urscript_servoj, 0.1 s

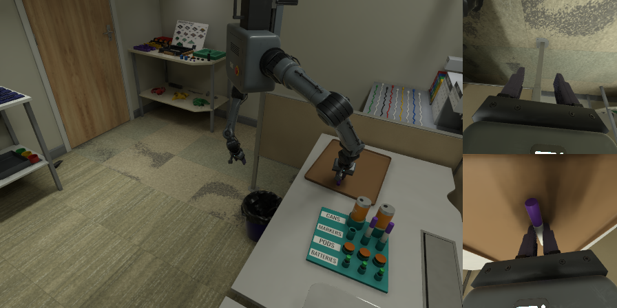R joints 48 85 -94 104 -22 2 53, 362 -422 744, 31 34 -89, -75 67 0, 17. L joints 8 19 -125 58 34 -61 130, 69 224 441, 42 28 -87, -56 83 0, 60. Torso joints 404. Base. Camera -517 -1295 1581, 27 79 -56, 96 -29 4
servoj([0.8297, 1.4784, -1.6483, 1.8145, -0.3915, 0.0428, 0.9293]) # right
rq_move(210) # right
servoj([0.1322, 0.3391, -2.1777, 1.0086, 0.6010, -1.0728, 2.2773]) # left
rq_move(92) # left
set_torso([0.404])
set_base([0.000, 0.000, 0.0000])

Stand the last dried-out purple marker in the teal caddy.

servoj([0.8763, 1.5449, -1.5991, 1.9038, -0.5073, 0.0018, 0.9370]) # right
rq_move(228) # right
servoj([0.1315, 0.3367, -2.1767, 1.0065, 0.5999, -1.0726, 2.2778]) # left
set_base([0.000, 0.000, -0.0001])
